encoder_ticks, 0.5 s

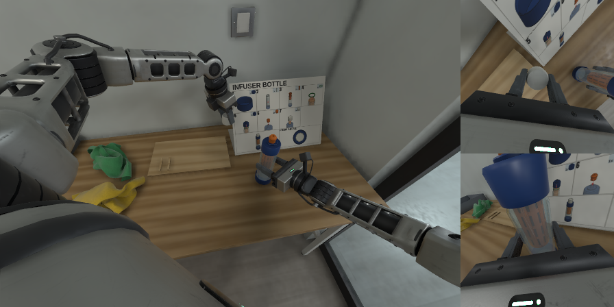R joints 60 13 -102 64 -146 -19 -149, 512 127 897, 32 92 -22, 94 -33 0, 55. L joints 92 53 -102 81 90 -63 8, 563 316 991, 28 -10 -95, -34 -94 0, 40. Torso joints 484. Base. Head 30 47. Camera 109 40 1357, 59 34 -73, 50 -86 0
2729,2198,886,2779,385,1833,358,55,3092,2656,890,2971,3073,1334,2141,40,484,0,0,2048,2391,2579

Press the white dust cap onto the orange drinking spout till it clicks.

2730,2199,887,2782,385,1835,358,46,3176,2588,910,3132,3037,1239,2388,30,483,0,0,2048,2391,2580
